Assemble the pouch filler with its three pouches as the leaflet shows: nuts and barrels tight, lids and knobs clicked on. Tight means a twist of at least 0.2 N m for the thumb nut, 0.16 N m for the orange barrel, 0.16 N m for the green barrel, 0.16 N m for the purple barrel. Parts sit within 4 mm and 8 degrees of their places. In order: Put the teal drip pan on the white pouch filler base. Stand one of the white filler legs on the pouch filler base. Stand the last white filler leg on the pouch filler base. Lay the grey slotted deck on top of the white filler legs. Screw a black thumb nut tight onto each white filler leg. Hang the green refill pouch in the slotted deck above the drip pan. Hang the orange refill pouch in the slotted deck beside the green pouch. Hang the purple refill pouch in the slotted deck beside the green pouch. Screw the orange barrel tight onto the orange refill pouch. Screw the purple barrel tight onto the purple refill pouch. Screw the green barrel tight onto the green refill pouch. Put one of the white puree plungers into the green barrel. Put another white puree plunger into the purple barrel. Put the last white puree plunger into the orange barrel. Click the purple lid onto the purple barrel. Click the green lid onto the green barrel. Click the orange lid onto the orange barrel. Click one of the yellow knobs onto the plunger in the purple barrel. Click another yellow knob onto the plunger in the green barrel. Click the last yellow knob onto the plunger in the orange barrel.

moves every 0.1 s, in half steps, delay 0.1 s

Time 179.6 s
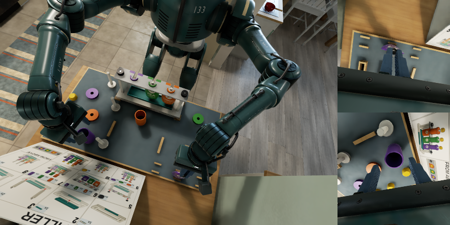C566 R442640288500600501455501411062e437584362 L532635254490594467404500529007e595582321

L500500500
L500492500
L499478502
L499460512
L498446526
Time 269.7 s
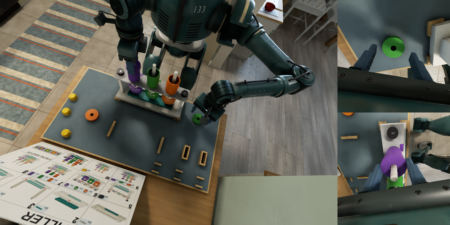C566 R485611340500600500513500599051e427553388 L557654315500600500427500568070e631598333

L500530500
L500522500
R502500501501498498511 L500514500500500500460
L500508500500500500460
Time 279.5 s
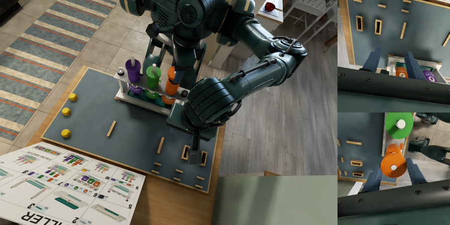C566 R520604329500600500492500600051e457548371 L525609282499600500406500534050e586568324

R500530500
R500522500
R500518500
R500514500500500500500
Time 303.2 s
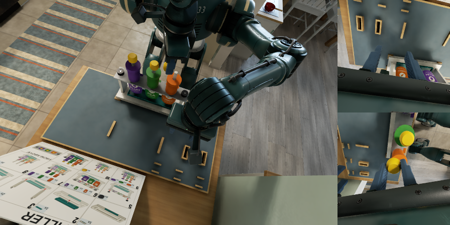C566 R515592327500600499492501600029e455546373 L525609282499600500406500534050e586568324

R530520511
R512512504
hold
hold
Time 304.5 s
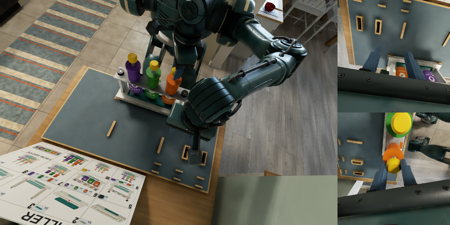C566 R521601329500600500492500600029e458548371 L525609282499600500406500534050e586568324

R500518500
R500522500
hold
hold
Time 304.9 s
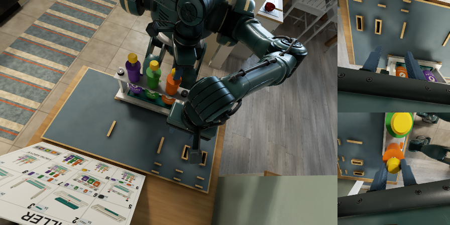C566 R521602329501600499492501600029e457548371 L525609282499600500406500534050e586568324

R498510499
R500502500502500501511
R500500500
hold
hold
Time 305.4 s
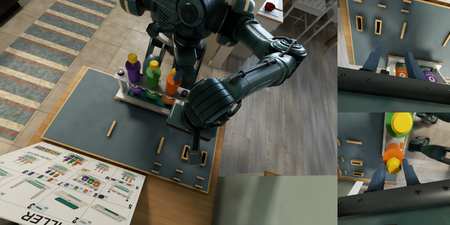C566 R521602329500600500492500600040e458548371 L525610282499600500406500534050e586569324

R500498500
R498490499
R494478498
R473464492
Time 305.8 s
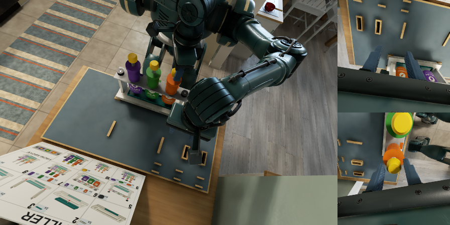C566 R521602329500600500492500600040e458548371 L525609282499600500406500534050e586568324

R448456485500500500510
R418458479
R392464472
R378478468
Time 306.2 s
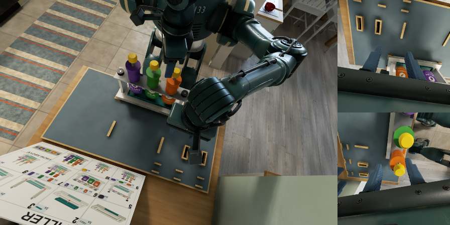C566 R512594327500600500492500600048e452547374 L525609282499600500406500534050e586568324

R373492467500500500500
R381504468
R395514472
R424514481
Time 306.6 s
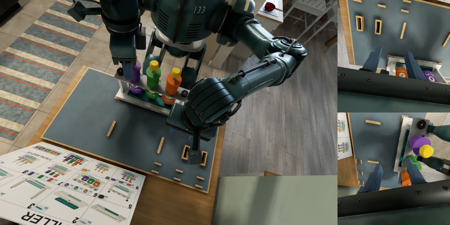C566 R485590319501600499492501600050e439551378 L525609282499600500406500534050e586568324

R453510489
R478504493
hold
hold
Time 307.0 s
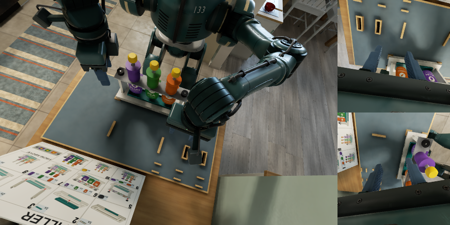C566 R470592315500600500492500600050e434554379 L525609282499600500406500534050e586568324

hold
hold
hold
hold
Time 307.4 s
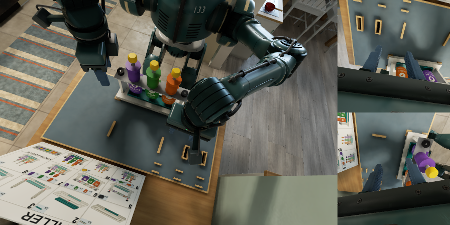C566 R470592315500600499492501600050e434554379 L525609282499600500406500534050e586568324

hold
hold
hold
hold
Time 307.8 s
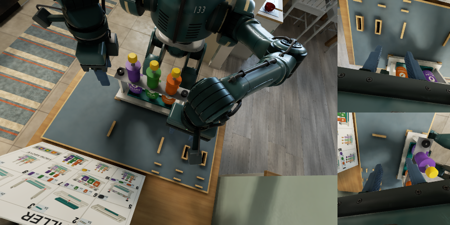C566 R470592315500600499492501600050e434554379 L525609282499600500406500534050e586568324

done
